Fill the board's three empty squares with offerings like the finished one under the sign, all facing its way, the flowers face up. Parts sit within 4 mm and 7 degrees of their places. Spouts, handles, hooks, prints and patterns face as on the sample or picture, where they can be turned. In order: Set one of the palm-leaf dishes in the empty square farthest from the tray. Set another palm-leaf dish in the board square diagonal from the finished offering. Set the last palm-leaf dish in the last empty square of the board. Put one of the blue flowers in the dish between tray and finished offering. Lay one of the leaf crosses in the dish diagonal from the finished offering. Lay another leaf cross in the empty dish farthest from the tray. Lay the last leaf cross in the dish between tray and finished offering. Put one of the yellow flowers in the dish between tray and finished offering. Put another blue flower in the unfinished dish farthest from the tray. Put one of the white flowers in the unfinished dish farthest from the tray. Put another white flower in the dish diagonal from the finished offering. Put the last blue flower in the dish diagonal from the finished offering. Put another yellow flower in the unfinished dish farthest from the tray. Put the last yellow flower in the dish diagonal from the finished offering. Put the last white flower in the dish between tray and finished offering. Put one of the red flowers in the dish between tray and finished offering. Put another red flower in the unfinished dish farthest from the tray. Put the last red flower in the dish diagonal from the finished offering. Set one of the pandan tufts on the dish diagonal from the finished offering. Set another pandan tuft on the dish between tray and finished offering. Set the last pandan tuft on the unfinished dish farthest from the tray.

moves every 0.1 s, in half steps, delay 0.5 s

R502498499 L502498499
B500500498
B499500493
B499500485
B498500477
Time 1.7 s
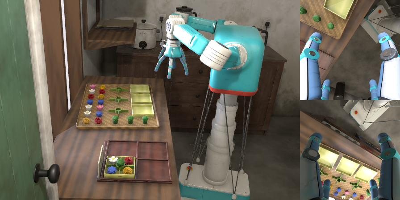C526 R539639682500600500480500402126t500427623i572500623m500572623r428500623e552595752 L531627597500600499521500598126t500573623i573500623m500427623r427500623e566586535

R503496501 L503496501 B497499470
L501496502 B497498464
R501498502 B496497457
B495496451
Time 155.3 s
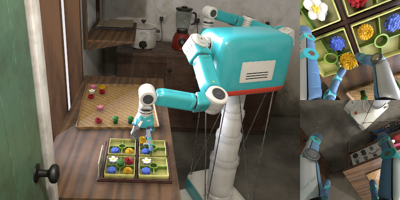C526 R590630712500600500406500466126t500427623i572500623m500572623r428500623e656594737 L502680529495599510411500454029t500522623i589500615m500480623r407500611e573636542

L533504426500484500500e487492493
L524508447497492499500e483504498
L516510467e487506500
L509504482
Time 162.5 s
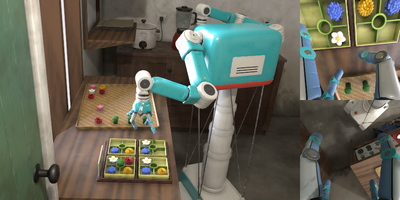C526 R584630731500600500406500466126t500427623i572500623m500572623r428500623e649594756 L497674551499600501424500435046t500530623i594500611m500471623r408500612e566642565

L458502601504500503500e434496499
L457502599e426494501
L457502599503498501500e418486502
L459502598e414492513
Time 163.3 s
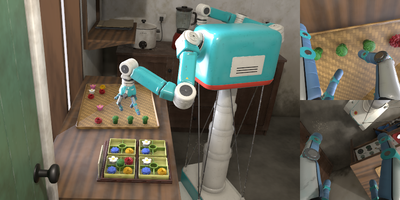C526 R584630731500600500406500466126t500427623i572500623m500572623r428500623e649594756 L478676595497600503424499435046t500530623i594500611m500471623r408500612e542642564

L457502599503498501500e412484551
L457502599
L458502601
L459500598503500501500
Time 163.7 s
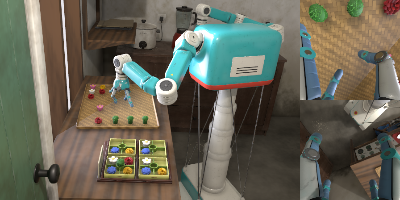C526 R584630731500600500406500466126t500427623i572500623m500572623r428500623e649594756 L469677618496600504425500434046t500530623i594500611m500471623r408500612e522639567

L459500598504500503500
L459500598
L457500599501498502500
L457500599
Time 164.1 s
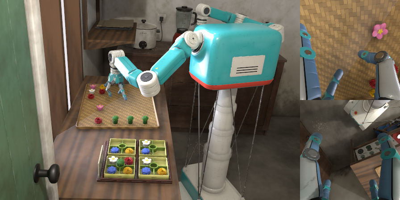C526 R584630731500600500406500466126t500427623i572500623m500572623r428500623e649594756 L459678639496600505425500433046t500530623i594500611m500471623r408500612e503636579

L457498599504500503500e466506599
L461498597504500503500
L465498588
L469496575
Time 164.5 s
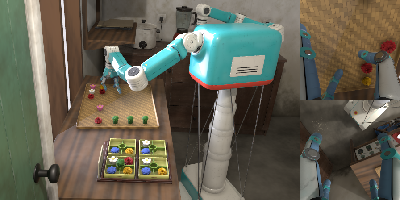C526 R584630731500600500406500466126t500427623i572500623m500572623r428500623e649594756 L450679662495600506425500433046t500530623i594500611m500471623r408500612e489637597

L477496555
L485496535
L493496517
hold
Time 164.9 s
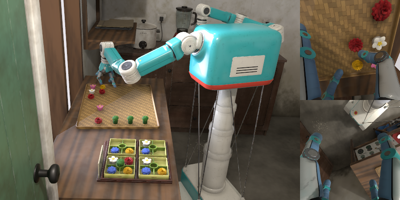C526 R584630731500600500406500466126t500427623i572500623m500572623r428500623e649594756 L440680683494600507426500433046t500530623i594500611m500471623r408500612e481637619

hold
L501498497
L501502497
L500520496
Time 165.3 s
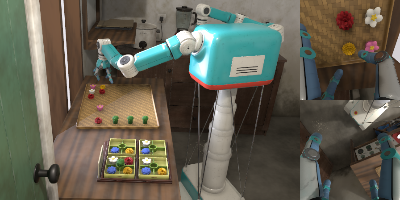C526 R584630731500600500406500466126t500427623i572500623m500572623r428500623e649594756 L435680696494600507426500432046t500530623i594500611m500471623r408500612e478635633

L496540493
L497548495
L498544496
L501534497
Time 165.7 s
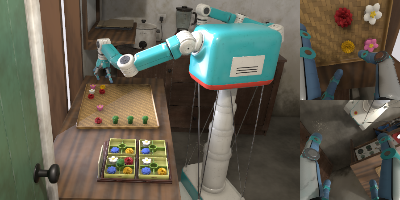C526 R584630731500600500406500466126t500427623i572500623m500572623r428500623e649594756 L434679697493600507426500433046t500530623i594500611m500471623r408500612e478635634

L501526497
L501512497
hold
hold
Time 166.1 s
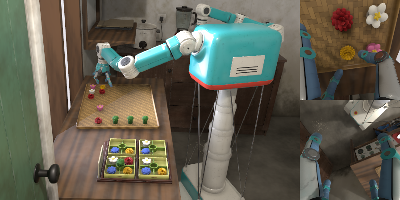C526 R584630731500600500406500466126t500427623i572500623m500572623r428500623e649594756 L434687696494600507426500433046t500530623i594500611m500471623r408500612e479638634

L500496500
Lt500495500m500505500
hold
Lt500494500m500506500
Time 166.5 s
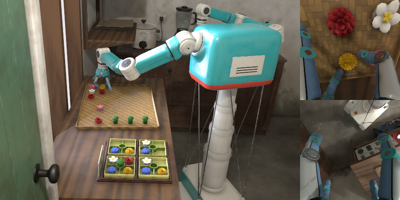C526 R584630731500600500406500466126t500427623i572500623m500572623r428500623e649594756 L434693696493600507426500433046t500530623i594500611m500471623r408500612e481640634

Lt500495500m500506500
Lt500495500m500506500
Lt500495500m500506500
Lt500497499i502500498m500504498
Li501500499r498500498
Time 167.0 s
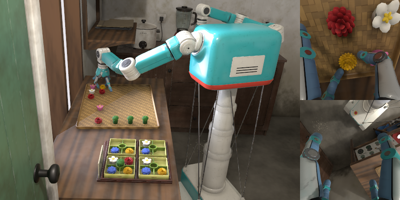C526 R584630731500600500406500466126t500427623i572500623m500572623r428500623e649594756 L434693696493600507426500433040t500526623i594500611m500473623r408500612e481640634

L501496497r499500499
L501478497i500500499
L503456496e496492493
L509442482
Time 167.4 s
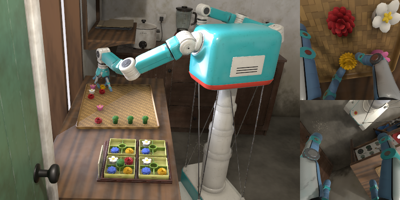C526 R584630731500600500406500466126t500427623i572500623m500572623r428500623e649594756 L434693696493600507426500433031t500522624i594500611m500478624r408500612e481640634

L520440460
L531454434
L543472414500498500500
L548486407e526504398
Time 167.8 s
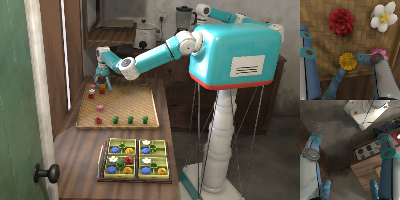C526 R584630731500600500406500466126t500427623i572500623m500572623r428500623e649594756 L434690696493600507426500433031t500522623i591500613m500478623r409500613e480639634

L547494405e535508403
L546500403
L547500405
L547500405
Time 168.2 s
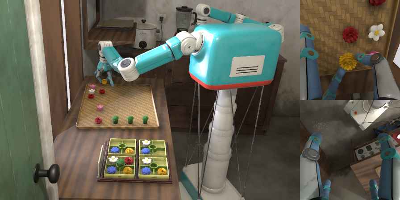C526 R584630731500600500406500466126t500427623i572500623m500572623r428500623e649594756 L439680685493599507426500432030t500522623i590500614m500478623r409500613e480636623

L547500405
L547498405500498500500
L547498405
L547500405
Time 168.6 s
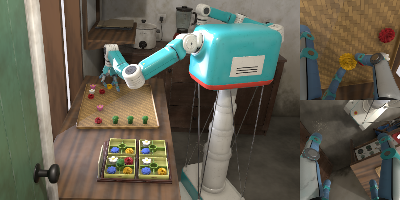C526 R584630731500600500406500466126t500427623i572500623m500572623r428500623e649594756 L450679665493599507427500432030t500522623i590500614m500478623r409500613e487637601

L547500405
L547500405
L547498405
L547498405e604496457
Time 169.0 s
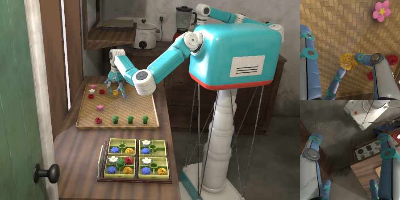C526 R584630731500600500406500466126t500427623i572500623m500572623r428500623e649594756 L460679644493599508427500431030t500521623i590500614m500478623r409500613e500636582

L547500408500498500500e607514476
L547500408e607522489
L547500405e606522499
L547500405e600518506
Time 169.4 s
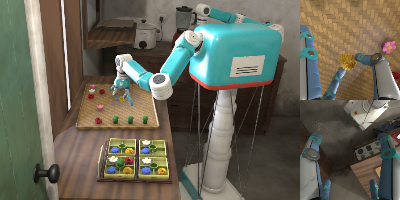C526 R584630731500600500406500466126t500427623i572500623m500572623r428500623e649594756 L471679623493599508427500431030t500521623i590500614m500478623r409500613e518633566

L547500405e595518513
L547500405497498499500e584518519
L547500408e573510518
L547498408e564506518
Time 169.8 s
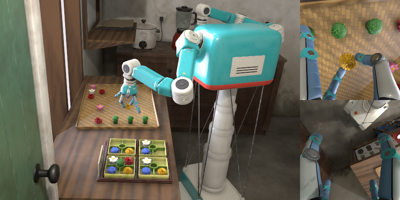C526 R584630731500600500406500466126t500427623i572500623m500572623r428500623e649594756 L481679603493599508428500431030t500521623i590500614m500478623r409500613e542635559

L546498406e557502518
L546500406e549494512
L547500405e539500514
L548498407e532496510
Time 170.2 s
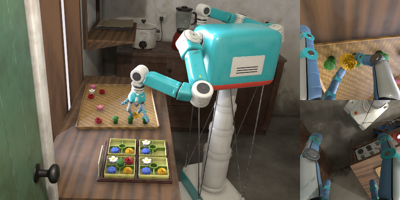C526 R584630731500600500406500466126t500427623i572500623m500572623r428500623e649594756 L492679582493599507429500430030t500521623i590500614m500478623r409500613e563639562

L546498406e523498509
L546498406498498501500e514498506
L545502409e512492501
L542504417e508484494
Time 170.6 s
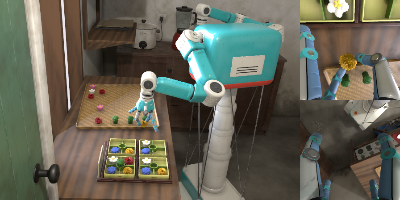C526 R584630731500600500406500466126t500427623i572500623m500572623r428500623e649594756 L502679561493600507429500430030t500521623i590500614m500478623r409500613e575639565

L534504430e497494495
L525506449e491508500
L516508469e492510502
L508504485
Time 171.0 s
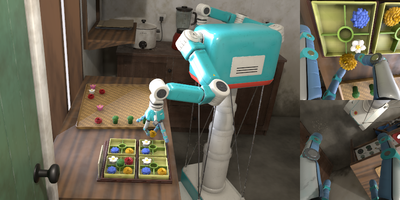C526 R584630731500600500406500466126t500427623i572500623m500572623r428500623e649594756 L513679541493599507429500429030t500521623i590500614m500478623r409500613e580638567

L503500494
hold
hold
hold
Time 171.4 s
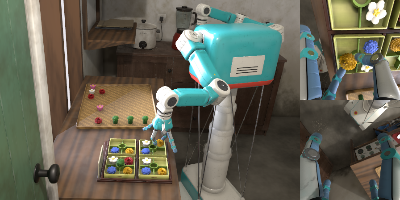C526 R584630731500600500406500466126t500427623i572500623m500572623r428500623e649594756 L519680527493599507429500429030t500521623i590500614m500478623r409500613e580637567

hold
L498498501
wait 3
L499504498
L500508496
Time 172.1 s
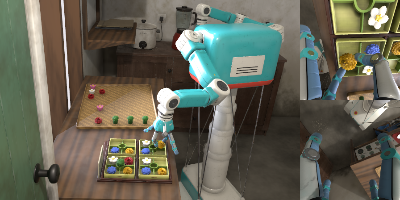C526 R584630731500600500406500466126t500427623i572500623m500572623r428500623e649594756 L520681526493600507429500429030t500521623i590500614m500478623r409500613e580637567

L500510496
L500512496
L501522497
L500530500
L500528500
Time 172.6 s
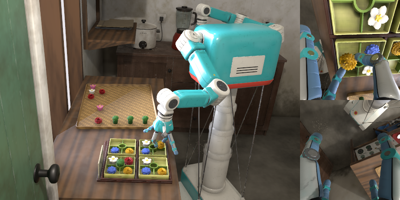C526 R584630731500600500406500466126t500427623i572500623m500572623r428500623e649594756 L520682526493600507429500429030t500521623i590500614m500478623r409500613e580638567

L500518500
L500508500
hold
hold
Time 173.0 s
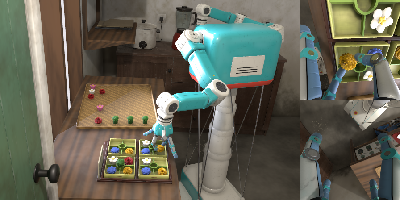C526 R584630731500600500406500466126t500427623i572500623m500572623r428500623e649594756 L520686525493600507429500429030t500521623i590500614m500478623r409500613e579639567

L500498500t500498499i503500498m500502500r498500499
Lt500499500i501500499m500501500r499500500
Lt500501500i501500500m500499500
Lt500503500m500498499
